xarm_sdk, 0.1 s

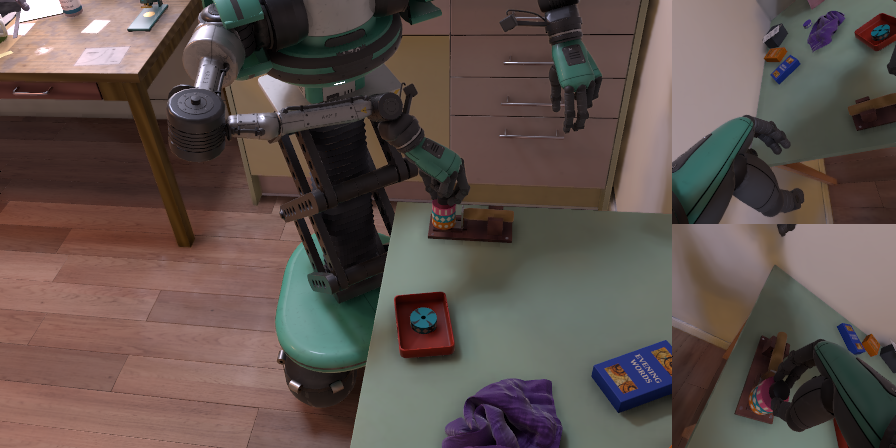R 410 44 84, 0 0 -100, 72 70 0, 18, tips 14 31 123, 24 64 125, 5 64 125, -10 42 56, -22 42 51. L 426 299 180, 1 1 -100, -97 23 0, 54, tips 15 -12 124, 24 -81 126, 7 -81 125, -10 -40 66, -22 -39 60. Base. Camera 1336 -498 993, -70 24 -67, 41 91 -10
right.set_servo_cartesian([410.5, 43.8, 84.0, 179.7, 0.0, 134.1])
right.set_gripper_position(157)
right.move_thumb(14.1, 31.1, 123.5)
right.move_index(24.3, 63.6, 124.9)
right.move_middle(5.4, 64.2, 124.7)
right.move_ring(-10.4, 42.2, 56.2)
right.move_little(-22.0, 42.1, 50.9)
left.set_servo_cartesian([425.9, 299.5, 180.0, -179.9, 0.7, -103.5])
left.set_gripper_position(477)
left.move_thumb(14.6, -12.2, 124.5)
left.move_index(24.1, -81.0, 125.6)
left.move_middle(6.5, -81.2, 125.5)
left.move_ring(-9.8, -39.9, 66.1)
left.move_little(-21.6, -38.6, 59.5)
base.move(0.0, 0.0, 0.0)

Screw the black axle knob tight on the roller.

right.set_servo_cartesian([412.1, 45.2, 83.6, 179.7, 0.0, 109.6])
right.set_gripper_position(25)
right.move_thumb(18.1, 56.4, 113.6)
right.move_index(21.7, 50.9, 120.9)
right.move_middle(5.4, 52.2, 119.8)
right.move_ring(-10.6, 42.4, 56.0)
right.move_little(-21.4, 41.3, 51.5)
left.set_servo_cartesian([426.2, 300.0, 179.4, -179.9, 0.6, -103.5])
left.set_gripper_position(480)
left.move_thumb(14.7, -11.6, 124.5)
left.move_index(24.1, -81.2, 125.6)
left.move_middle(6.5, -80.5, 125.4)
left.move_ring(-9.9, -40.0, 65.6)
left.move_little(-21.4, -38.6, 59.6)
